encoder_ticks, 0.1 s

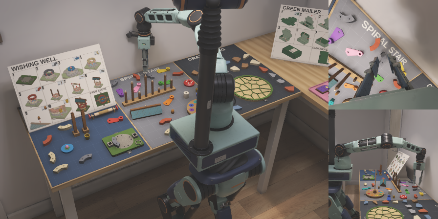R joints 26 72 59 60 -57 75 -35, 676 -17 870, -1 0 -100, 86 -52 -1, 32. Torso joints 356. Base. Camera -903 734 1957, 69 -38 -62, -48 -88 0
2346,2864,2714,2725,1400,2902,1645,32,356,0,0,2048

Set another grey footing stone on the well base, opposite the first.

2347,2867,2710,2731,1397,2891,1649,32,356,0,0,2048
